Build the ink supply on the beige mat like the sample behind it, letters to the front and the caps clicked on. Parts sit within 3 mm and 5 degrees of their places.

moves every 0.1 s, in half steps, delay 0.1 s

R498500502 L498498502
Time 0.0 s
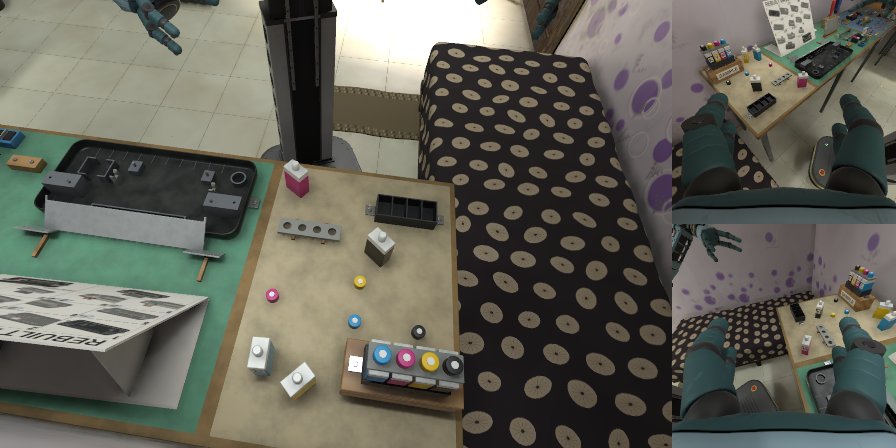C560 R444587404590531470465511407112t519434631i519566631m481566631r481434631e396620479 L583586416427541446440499580112t519566631i519434631m481434631r481566631e604604508

B504500500
B514498500
R500500498 B527496500
L501504490 B538495501
B547495501
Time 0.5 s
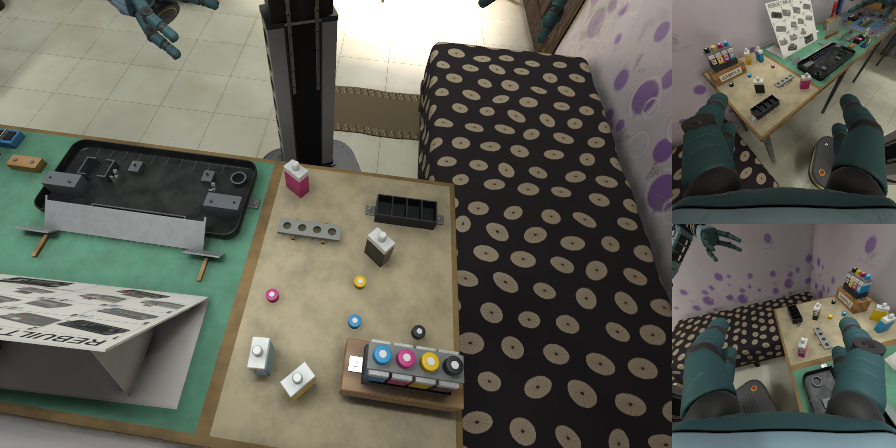C560 R445587398590531470465510407112t519434631i519566631m481566631r481434631e397620473 L584586410427541445440500580112t519566631i519434631m481434631r481566631e605604502

B553494500
B554493500
B551493501
B545494501
B536496500
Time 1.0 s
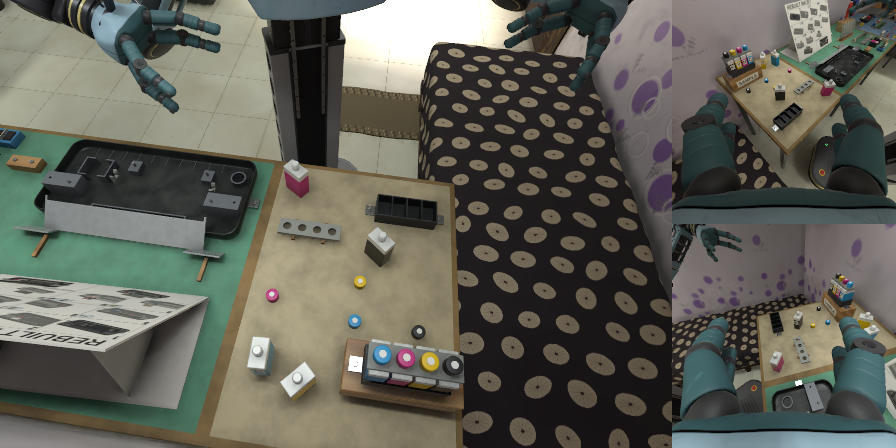C560 R450587368590532471466511407112t519434631i519566631m481566631r481434631e402620445 L590587380427542445440499580112t519566631i519434631m481434631r481566631e610604475

B524498500
B511499500
hold
hold
hold
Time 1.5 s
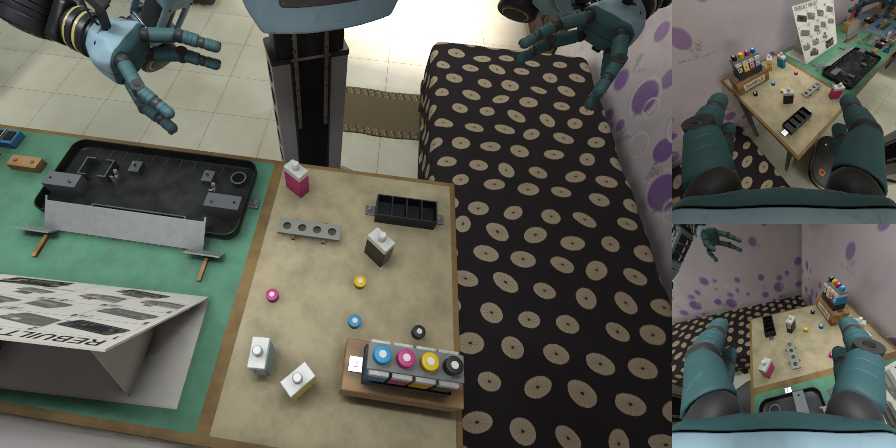C560 R452587361590531470466511407112t519434631i519566631m481566631r481434631e404620434 L591586373427541445440499580112t519566631i519434631m481434631r481566631e611604464

hold
hold
hold
hold
hold
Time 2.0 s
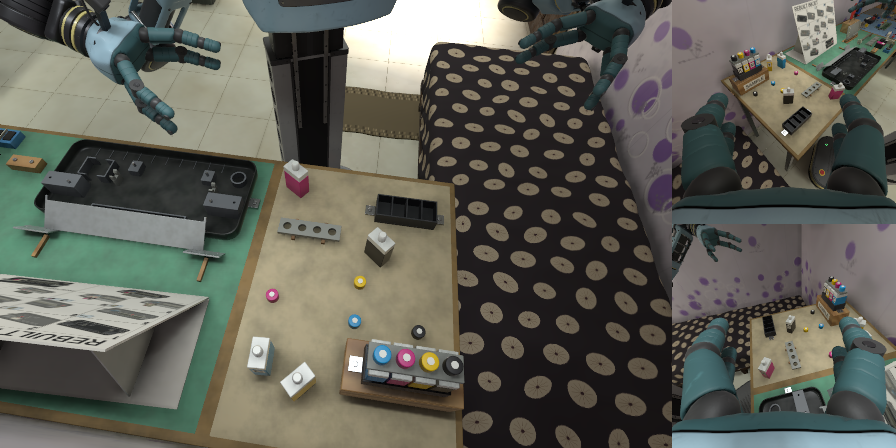C560 R452587360590532470466511407112t519434631i519566631m481566631r481434631e404620434 L591587371427541445440499580112t519566631i519434631m481434631r481566631e612604464

R498502502 L498502502
R498514502e500516500 L498514502e500516500
R500532500e500532500 L500532500e500532500
R500546502e500546500 L500544502e500546500
R500548502e498550498 L500546502e502548500
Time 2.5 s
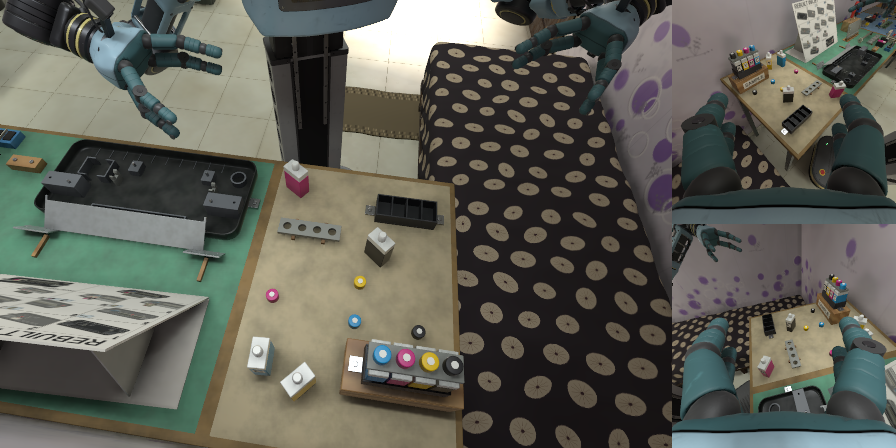C560 R452592360590532470466511407112t519434631i519566631m481566631r481434631e404624434 L591591372427541445440499580112t519566631i519434631m481434631r481566631e611609464

R498538502e498542498 L498538502e502542500
R498522502e498524498 L498522502
hold
hold
hold
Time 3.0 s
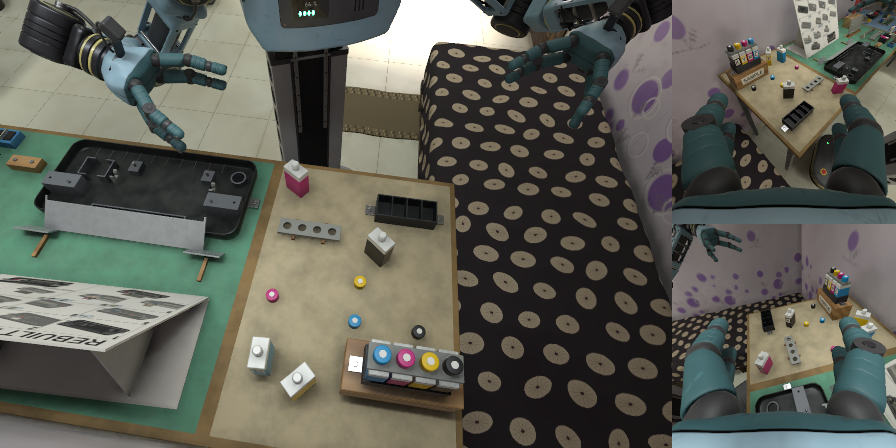C560 R452597360590532470466511407112t519434631i519566631m481566631r481434631e404630434 L591596372427541445440499580112t519566631i519434631m481434631r481566631e612614464

hold
R502496502500498498500
R508486502500496494500e494496496
R516470503499492486500e486490493
R526454507501488478500e475484489
R535438508504484468500e469480486
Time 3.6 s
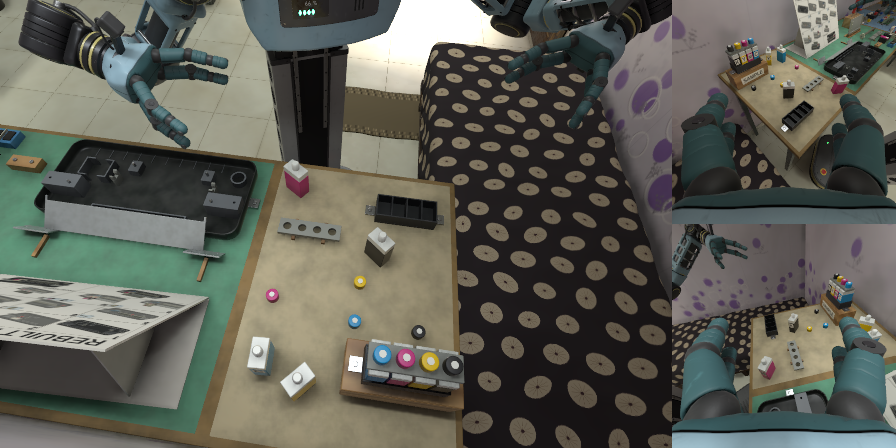C560 R455592360593525474471513405112t519434631i519566631m481566631r481434631e401628432 L591597372427541445440499580112t519566631i519434631m481434631r481566631e611614464

R541422510508482459500e463474480
R543406510515478449500e457466476
R541392508525476443500e450458471
R538384498538476436500e448448465
R533384480554480433500e448442459
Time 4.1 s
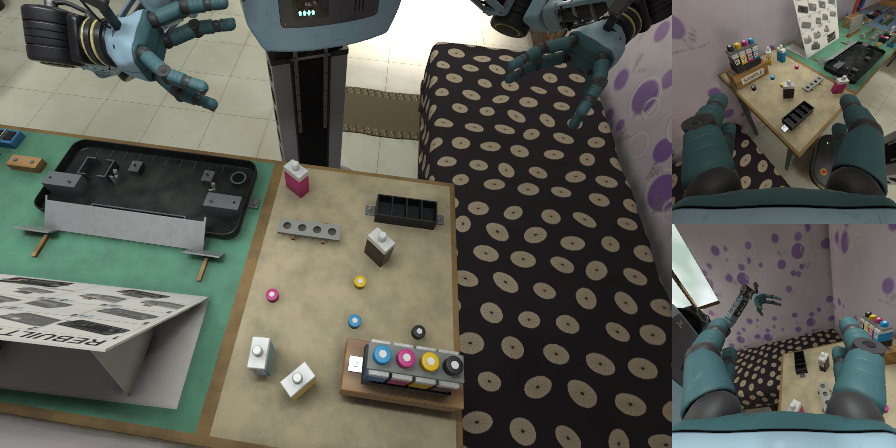C560 R464571362599491492495534406112t519434631i519566631m481566631r481434631e391619426 L591596372427541445440499580112t519566631i519434631m481434631r481566631e612614464

R530392456572484434500e449434453
R526410424595488437500e453428447
R522438387623492439500e459426442
R510472351659490437500e473436441
R491500340678484432500e487458449
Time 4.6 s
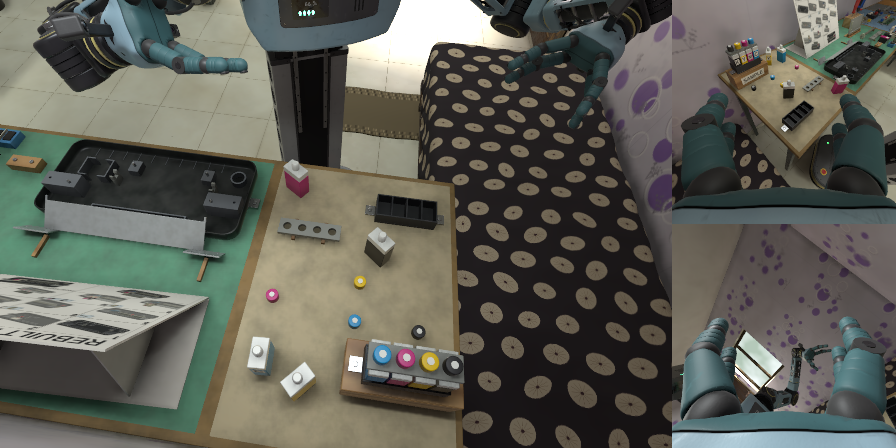C560 R470552346588456482529580447112t519434631i519566631m481566631r481434631e381606416 L591597372427541445440499580112t519566631i519434631m481434631r481566631e611614464

R472516351678478422500e498482460
R459524370669474412500e502496470
R455532384661474405500e506504472
R456544396657476399500e509506473
R461556406654478393500e509506473
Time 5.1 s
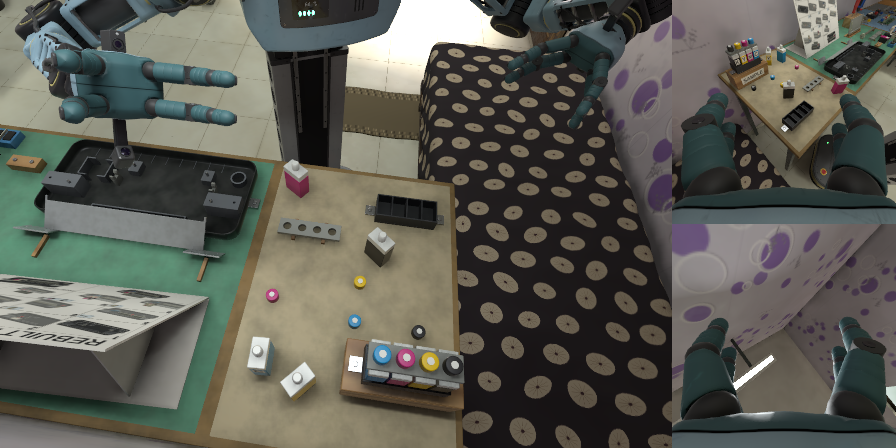C560 R462557311566464434575524562112t519434631i519566631m481566631r481434631e380601405 L591596372427541445440499580112t519566631i519434631m481434631r481566631e611614464

R467566416650482389500e507502474
R474574429646488388500e508502471
R479580443642496388500e507498474
R486582459636502390500e509500473
R491582474630508396500e507496476
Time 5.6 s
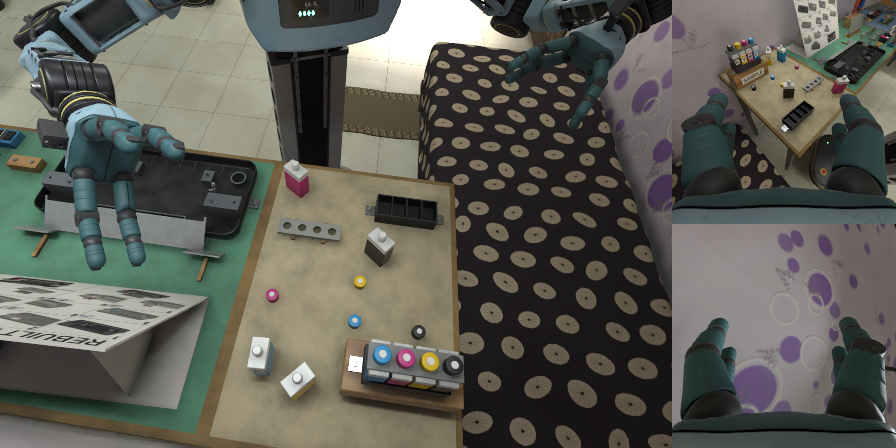C560 R456575295555498417533409524112t519434631i519566631m481566631r481434631e382601399 L591596372427541445440499580112t519566631i519434631m481434631r481566631e611614464

R495580486623514403500e505492478
R500574496617518409500e505492478
R502568506610522418500e505492480
R505560514602524428500e505492480
R505554520593524437500e503490484
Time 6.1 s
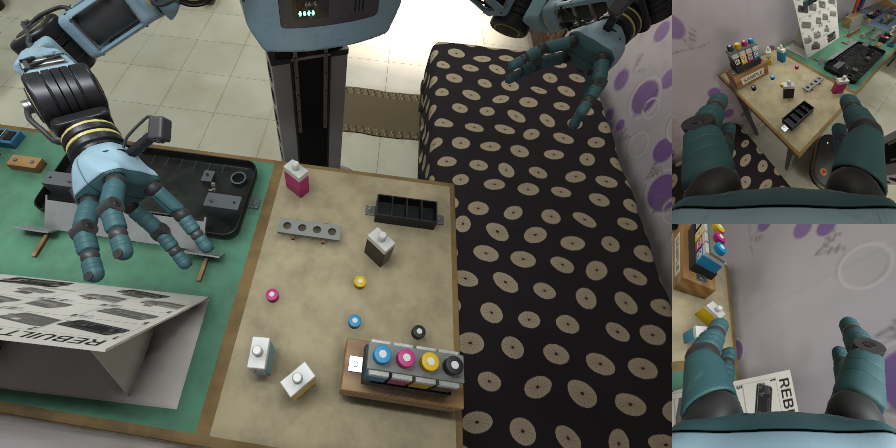C560 R456592294556534424465427442112t519434631i519566631m481566631r481434631e383600395 L591596372427541445440499580112t519566631i519434631m481434631r481566631e611614464

R505546524585526447500
R505538524576524456500
R505528524564522462500
R503522522552520471500
R503518520541516478500
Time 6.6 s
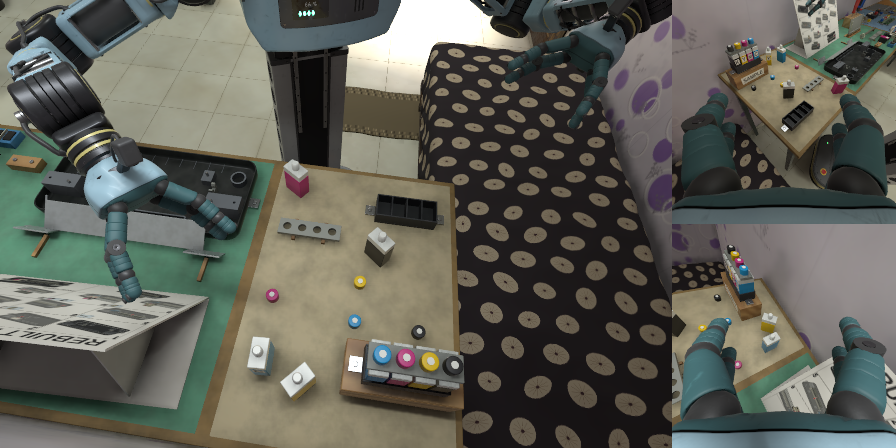C560 R457601299558552437437480425112t519434631i519566631m481566631r481434631e384598392 L591596372427541445440499580112t519566631i519434631m481434631r481566631e611614464

R501512514531510484500
R501506510520506491500
hold
hold
hold
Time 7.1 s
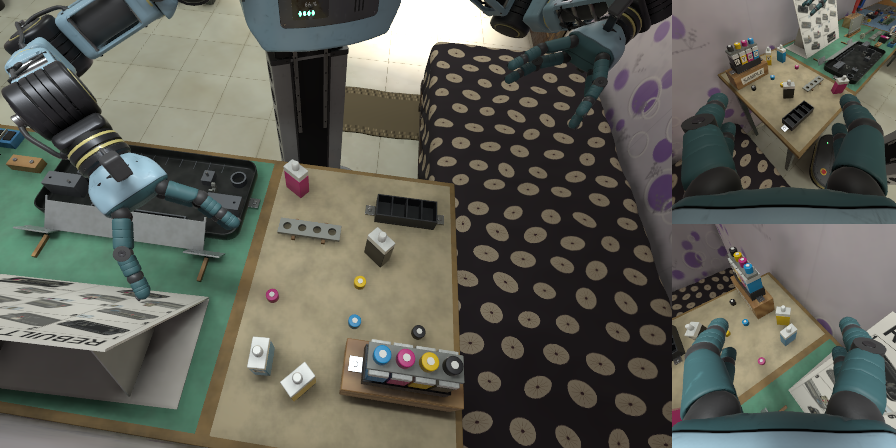C560 R458603301559557444431500428112t519434631i519566631m481566631r481434631e384598391 L591596372427541445440499580112t519566631i519434631m481434631r481566631e611614464

hold
hold
R498500504
hold
R498498504
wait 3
R504504498t500512500i500488500m500488500r500512500
R512508491
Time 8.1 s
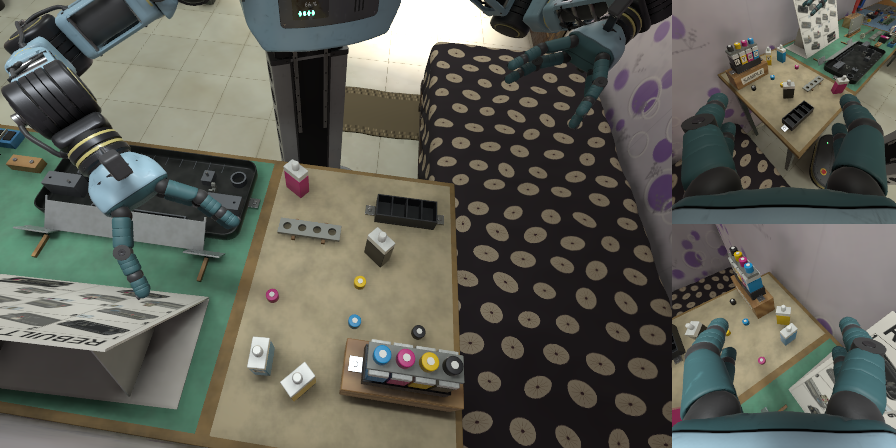C560 R457603301559558444431500428112t519434631i519565631m481566631r481434631e384598391 L591596372427541445440499580112t519566631i519434631m481434631r481566631e611614464

R519514485t500511500i500489500m500489500r500511500
R525516479500498500500t500510499i500490499m500490499r500510499
R530522472500496500500t500511500i500489500m500489500r500511500
R534526468500494500500t500511500i500489500m500489500r500511500
R540530464498494500500t500512500i500489500m500489500r500511500
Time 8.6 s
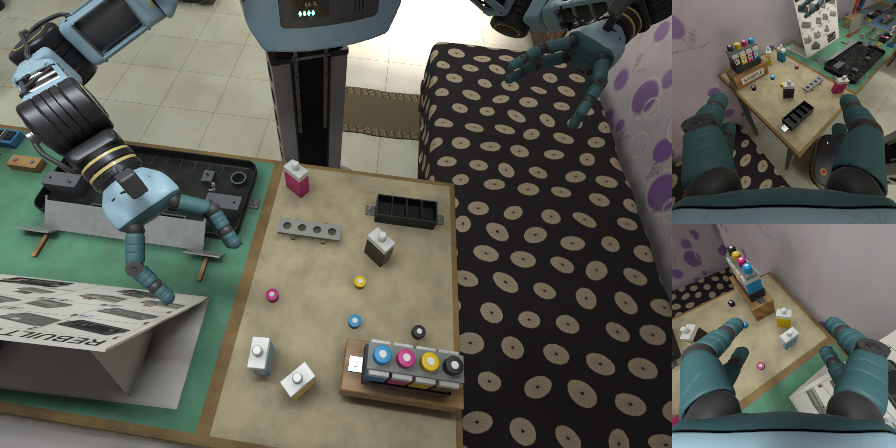C560 R462607297560558445432500427080t519452631i519549631m481549631r481451631e387600387 L591596372427542445440499580112t519566631i519434631m481434631r481566631e611614464

R542530462498494500500t500512500i500489500m500489500r500511500
R544532461498494500500t500512500i500489500m500489500r500511500
R544532461500494500500t500512500i500489500m500489500r500511500
R544532461500494500500t500511500i500488500m500488500r500512500
R542532462500494500500t500505500i500489500m500489500r500511500
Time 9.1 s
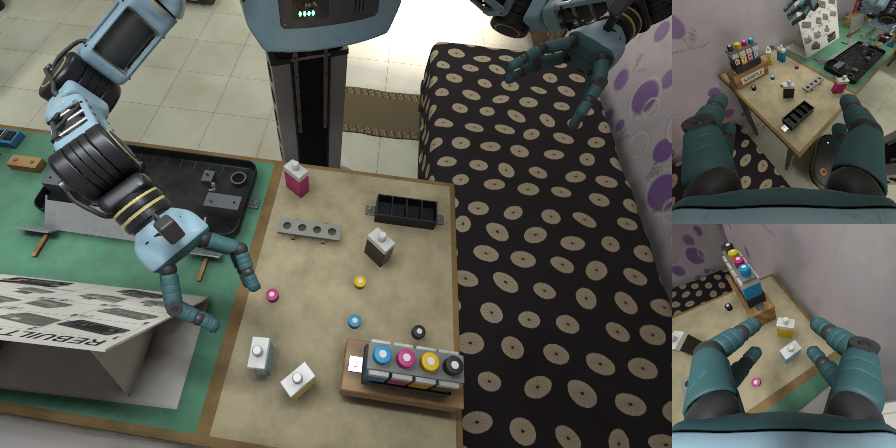C560 R471614288563558448436500423047t519470631i519533632m481533631r481466631e398607378 L591596372427542445440499580112t519566631i519434631m481434631r481566631e611614464

R542534462498494498500t500504500i500494500m500494500r500506500
R542534462498494498500i500498499m500498499r500502499
R542534462498494500500t500506499i500493498m500493498r500507498 L498498502
R542534462500494500500t500501500i500498500m500498500r500502500
R540534462500494500500
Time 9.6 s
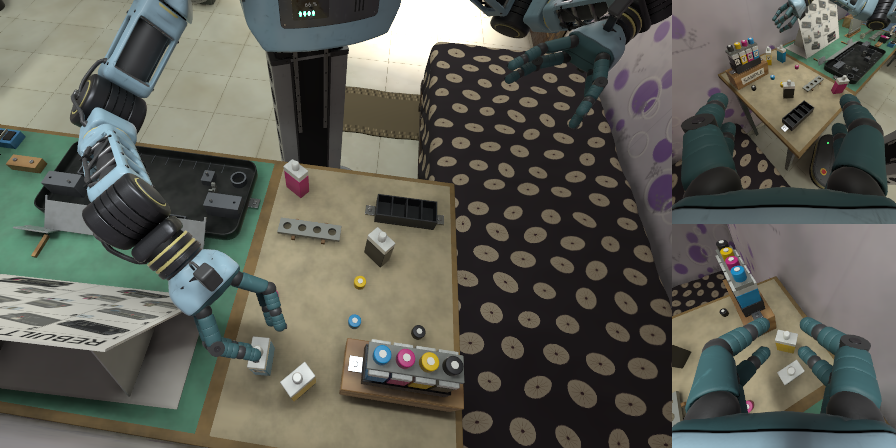C560 R481622279566557451440500420029t519479631i519523631m481523631r481477631e409611370 L591596372427542445440499580112t519566631i519434631m481434631r481566631e611614464

R538534464500494500500
R532530468
R529528474498496500500t500499500
R523524481
R517520485
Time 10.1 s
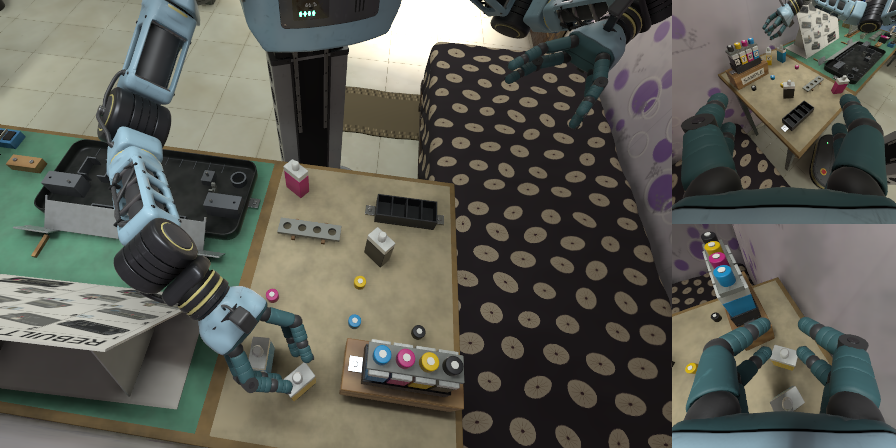C560 R490629270568558454444500417028t519478631i519522631m481522631r481478631e421611364 L591596372427541445440499580112t519566631i519434631m481434631r481566631e611614464

R510518491
R504518496
R498514500
R498510502
hold
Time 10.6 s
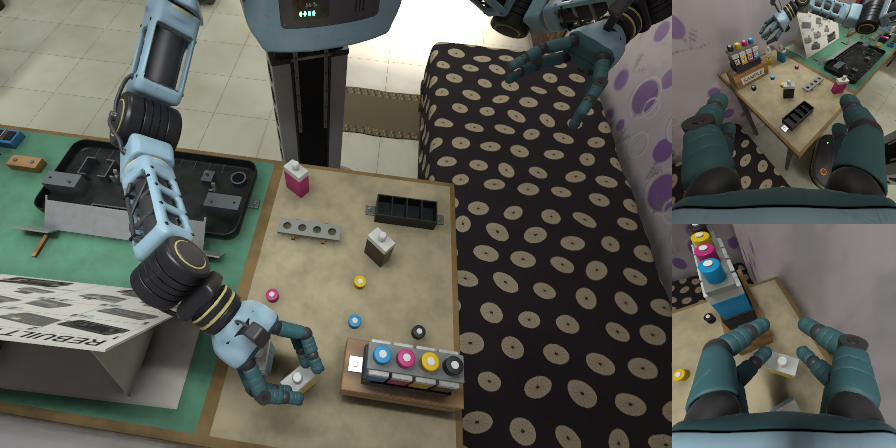C560 R493633268568557454445500417028t519478631i519522631m481523631r481477631e425611363 L591596372427541445440499580112t519566631i519434631m481434631r481566631e611614464

R498502502
hold
hold
hold
R498512504t500503499i500496499m500496499r500504499
R496524508502500500500t500506498i500491497m500491497r500509497
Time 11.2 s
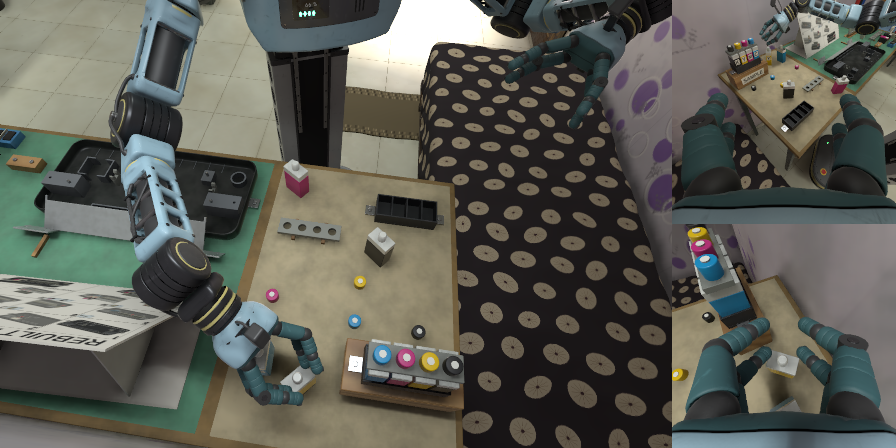C560 R493635268568557454445499417027t519478631i519522631m481522631r481478631e425612364 L591596372427541445440499580112t519566631i519434631m481434631r481566631e611614464

R496534508t500502499i500497499m500497499r500503499
R498536506t500504499i500493498m500494498r500506498
R498532502t500499501i500503501m500502501r500498501
R500524502
R498514502
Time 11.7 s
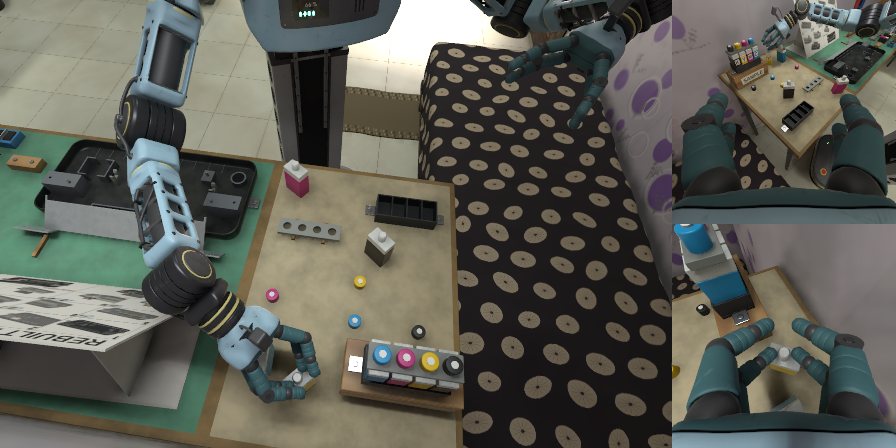C560 R493642269568558455445500417018t519482630i519517630m481517630r481483630e426614365 L591596372427541445440499580112t519566631i519434631m481434631r481566631e611614464

Ri500502501m500502501r500498501
hold
Rt500504500i500496500m500496500r500504500
hold
Rt500504500i500495500m500495500
